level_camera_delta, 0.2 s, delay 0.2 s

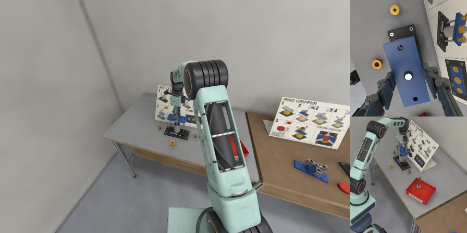R 14 540 604, 1 100 0, 29 0 96, 53. Base. Camera 717, 0 67 75, 100 0 0

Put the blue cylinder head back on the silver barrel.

R500515500500500500491 B500500500
